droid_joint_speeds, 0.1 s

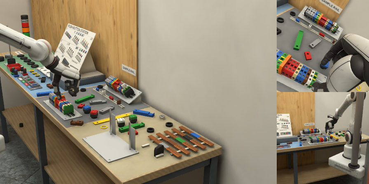R joints 30 -9 131 21 29 -35, 511 -174 889, 6 13 -99, 93 -38 0, 36, tips 21 27 177, 21 107 178, 9 62 95, -15 59 84, -31 57 76. Torso joints 379. Base. Camera -709 -1437 1532, 77 53 -34, 57 -82 0

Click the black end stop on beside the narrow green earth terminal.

[0.01, -0.07, -0.05, -0.14, 0.14, 0.07, 0.72, 0.000, 0.000, 0.000, 0.000, 0.000, 0.000, 0.000, -0.006, 0.029, 0.000, 0.012, -0.002, 0.007, -0.017, 0.005, 0.000, 0.000, 0.000, 0.00]
